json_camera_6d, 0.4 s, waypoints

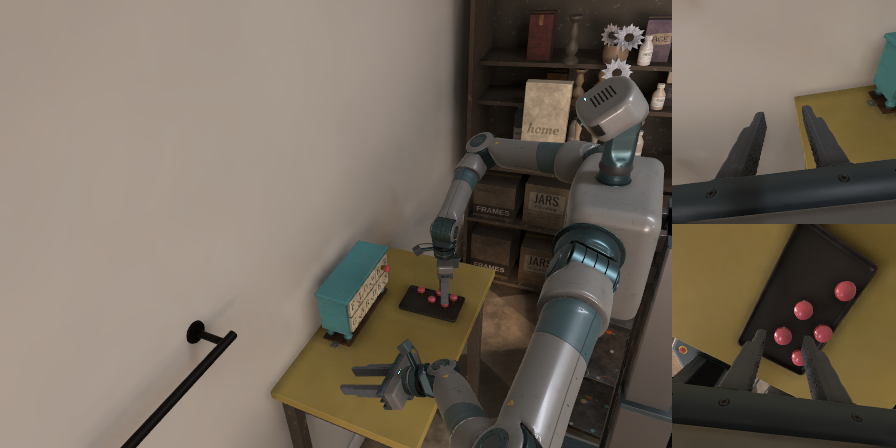R 359 235 1684, 11 83 54, 11 -55 83, 48. L 39 376 1216, -73 20 65, 48 -51 71, 48. Base. Camera 1199, -11 -84 -53
{"right": {"position": [0.359, 0.235, 1.684], "rotation": [-0.988, 0.035, 0.152, 0.108, -0.550, 0.828], "gripper": 0.048}, "left": {"position": [0.039, 0.376, 1.216], "rotation": [-0.476, -0.833, -0.280, 0.484, -0.514, 0.708], "gripper": 0.048}, "base": [0.000, 0.000, 0.000]}

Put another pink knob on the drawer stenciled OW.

{"right": {"position": [0.365, 0.265, 1.703], "rotation": [-0.988, 0.034, 0.152, 0.109, -0.550, 0.828], "gripper": 0.048}, "left": {"position": [0.039, 0.376, 1.216], "rotation": [-0.476, -0.833, -0.280, 0.484, -0.514, 0.708], "gripper": 0.048}, "base": [0.000, 0.000, 0.000]}
